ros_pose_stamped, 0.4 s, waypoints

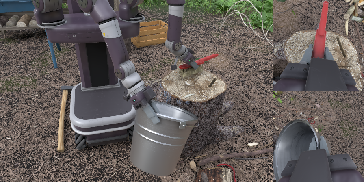R 533 185 496, 57 44 -69, 69 -71 12, 14. L 143 521 487, -20 68 -71, 96 29 0, 40. Camera 1077 -19 1024, -80 18 -57, 22 98 0
right_pose: {position: {x: 0.5335, y: 0.1852, z: 0.4964}, orientation: {x: -0.844, y: -0.367, z: -0.380, w: 0.095}}
right_gripper: {position: 0.0140}
left_pose: {position: {x: 0.1428, y: 0.5211, z: 0.4869}, orientation: {x: -0.551, y: -0.742, z: -0.229, w: 0.306}}
left_gripper: {position: 0.0400}

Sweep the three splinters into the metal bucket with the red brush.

right_pose: {position: {x: 0.5333, y: 0.1846, z: 0.4994}, orientation: {x: -0.845, y: -0.363, z: -0.380, w: 0.103}}
right_gripper: {position: 0.0000}
left_pose: {position: {x: 0.1397, y: 0.5150, z: 0.4857}, orientation: {x: -0.640, y: -0.666, z: -0.266, w: 0.278}}
left_gripper: {position: 0.0299}
